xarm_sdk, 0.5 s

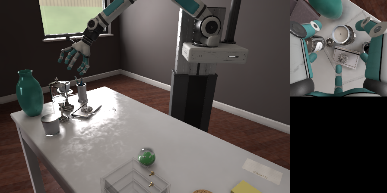R 162 -749 254, 24 -53 -81, -34 74 -58, 114, tips 0 -65 147, 62 -20 147, 38 53 147, -38 53 146, -62 -20 146. Camera 1252 -366 564, -91 2 -41, 1 100 3
arm.set_servo_cartesian([162.0, -749.5, 253.8, -144.5, 0.0, -155.1])
arm.set_gripper_position(615)
arm.move_thumb(0.0, -65.1, 146.8)
arm.move_index(61.7, -20.1, 146.5)
arm.move_middle(38.2, 52.7, 146.7)
arm.move_ring(-38.5, 52.7, 146.5)
arm.move_little(-61.6, -20.1, 146.4)

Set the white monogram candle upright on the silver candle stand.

arm.set_servo_cartesian([160.7, -747.6, 257.8, -144.6, 0.0, -155.1])
arm.set_gripper_position(618)
arm.move_thumb(0.0, -65.4, 146.8)
arm.move_index(62.0, -20.3, 146.5)
arm.move_middle(38.5, 53.1, 146.6)
arm.move_ring(-38.8, 52.9, 146.5)
arm.move_little(-62.0, -20.3, 146.4)
